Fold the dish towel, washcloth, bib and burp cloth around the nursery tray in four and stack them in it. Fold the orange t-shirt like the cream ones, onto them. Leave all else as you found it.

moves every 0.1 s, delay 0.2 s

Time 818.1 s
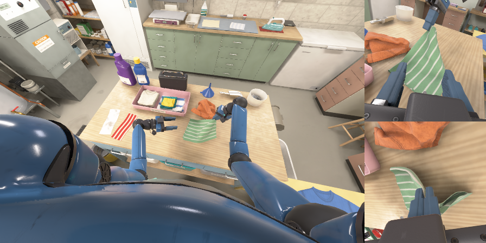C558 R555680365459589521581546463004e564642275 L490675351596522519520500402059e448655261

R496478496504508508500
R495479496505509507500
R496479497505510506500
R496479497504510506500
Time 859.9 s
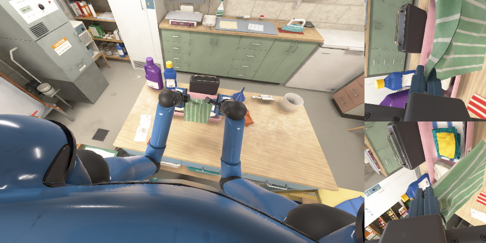C558 R545633362490563577485575436004e554651259 L507633370537564567486575435006e462650279

hold
hold
hold
hold
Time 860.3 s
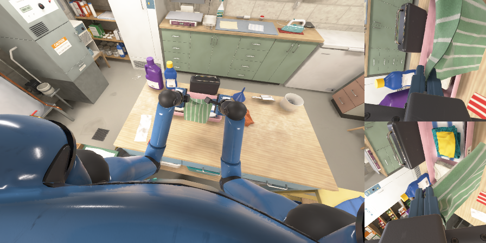C558 R545633362490563577485575436004e554651259 L507633370537564567486575435006e461650279

hold
hold
hold
hold
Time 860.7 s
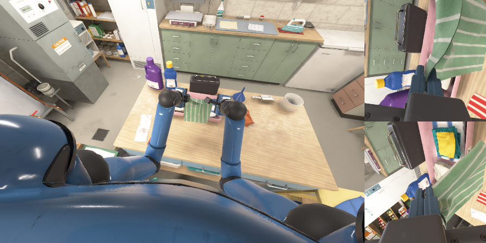C558 R545633362490563577485575436004e554651259 L507633370537564567486575435006e462650279

hold
hold
hold
hold
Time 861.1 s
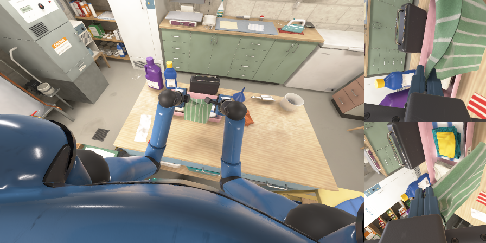C558 R545633362490563577485575436004e554651259 L507633370537564567486575435006e462650279

hold
hold
hold
hold
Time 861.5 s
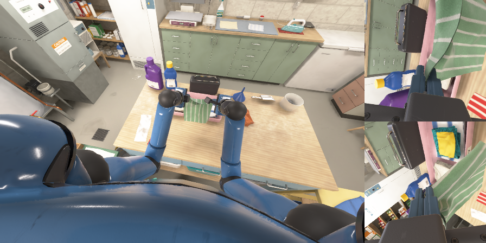C558 R545633362490563577485575436004e554651259 L507633370537564567486575435006e462650279

hold
hold
hold
hold
